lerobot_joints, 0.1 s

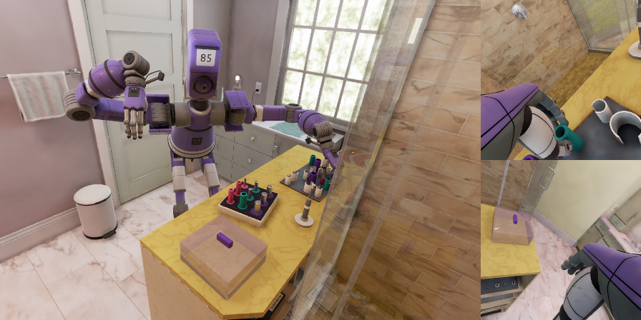R joints 158 67 -65 125 95 -110 63, 419 -251 289, 0 0 -100, 99 -14 0, 96, tips 15 -12 123, 21 106 124, 4 106 125, -13 107 122. L joints 104 91 -62 99 74 -60 29, 521 508 59, 0 0 -100, -96 -28 0, 19, tips 15 -31 124, 23 -65 125, 7 -65 125, -10 -40 65. Torso joints 218. Base. Camera 1283 -199 621, -83 31 -47, 30 95 8
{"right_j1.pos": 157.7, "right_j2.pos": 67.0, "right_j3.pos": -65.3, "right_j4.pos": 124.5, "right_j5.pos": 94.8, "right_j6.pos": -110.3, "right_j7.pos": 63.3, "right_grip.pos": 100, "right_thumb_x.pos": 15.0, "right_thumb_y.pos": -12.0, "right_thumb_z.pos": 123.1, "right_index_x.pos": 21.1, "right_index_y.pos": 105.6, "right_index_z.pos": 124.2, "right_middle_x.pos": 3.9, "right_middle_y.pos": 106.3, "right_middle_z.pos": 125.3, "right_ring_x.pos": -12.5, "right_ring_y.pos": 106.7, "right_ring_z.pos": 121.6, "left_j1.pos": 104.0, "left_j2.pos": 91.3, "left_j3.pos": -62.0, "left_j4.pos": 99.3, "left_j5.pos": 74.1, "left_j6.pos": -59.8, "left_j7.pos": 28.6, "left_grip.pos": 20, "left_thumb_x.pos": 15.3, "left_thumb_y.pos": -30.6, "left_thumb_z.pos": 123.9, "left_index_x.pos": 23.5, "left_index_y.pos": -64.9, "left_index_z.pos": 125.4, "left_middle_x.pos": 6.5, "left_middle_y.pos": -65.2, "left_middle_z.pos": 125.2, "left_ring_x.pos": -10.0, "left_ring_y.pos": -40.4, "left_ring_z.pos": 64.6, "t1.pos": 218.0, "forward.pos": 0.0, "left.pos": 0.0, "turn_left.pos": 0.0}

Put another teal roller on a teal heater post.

{"right_j1.pos": 157.6, "right_j2.pos": 67.0, "right_j3.pos": -65.3, "right_j4.pos": 124.5, "right_j5.pos": 94.8, "right_j6.pos": -110.3, "right_j7.pos": 63.3, "right_grip.pos": 100, "right_thumb_x.pos": 14.9, "right_thumb_y.pos": -12.0, "right_thumb_z.pos": 123.1, "right_index_x.pos": 21.1, "right_index_y.pos": 105.6, "right_index_z.pos": 124.3, "right_middle_x.pos": 3.9, "right_middle_y.pos": 106.3, "right_middle_z.pos": 125.3, "right_ring_x.pos": -12.6, "right_ring_y.pos": 106.7, "right_ring_z.pos": 121.6, "left_j1.pos": 106.2, "left_j2.pos": 90.3, "left_j3.pos": -58.8, "left_j4.pos": 100.9, "left_j5.pos": 74.1, "left_j6.pos": -65.5, "left_j7.pos": 29.5, "left_grip.pos": 5, "left_thumb_x.pos": 16.2, "left_thumb_y.pos": -40.0, "left_thumb_z.pos": 121.8, "left_index_x.pos": 22.6, "left_index_y.pos": -59.4, "left_index_z.pos": 123.9, "left_middle_x.pos": 6.0, "left_middle_y.pos": -59.8, "left_middle_z.pos": 123.2, "left_ring_x.pos": -10.0, "left_ring_y.pos": -40.4, "left_ring_z.pos": 61.7, "t1.pos": 218.0, "forward.pos": 0.0, "left.pos": 0.0, "turn_left.pos": 0.0}
